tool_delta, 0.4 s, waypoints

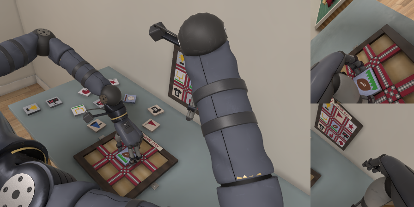R 137 344 443, 0 100 0, 64 0 77, 96, tips 15 -12 123, 21 106 124, 4 106 125, -13 107 122, -28 104 102. L -54 689 565, -1 100 -1, -71 0 71, 53, tips 15 -10 125, 24 -78 126, 6 -78 125, -10 -41 61, -22 -40 55. Camera 721, 4 62 78, 100 -7 0

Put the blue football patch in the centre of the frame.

R500500500500500500500t500500500 L500500500500500500505t500504500i500497500m500497500r500500500l500500500
